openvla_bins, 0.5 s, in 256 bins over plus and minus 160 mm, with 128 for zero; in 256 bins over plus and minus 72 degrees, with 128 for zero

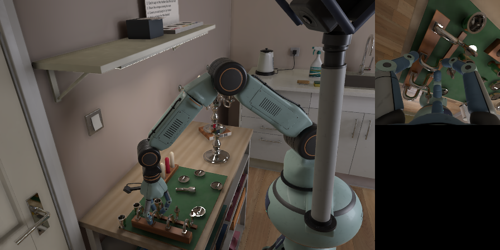R -113 315 992, 6 89 45, 38 -44 82, 43, tips 0 -50 147, 16 10 147, -16 9 147. Base. Camera 775, -4 -90 -43

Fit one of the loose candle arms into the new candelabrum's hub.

129 129 128 128 128 128 63 128 133 128 124 125 128 132 125 128 128 128 128
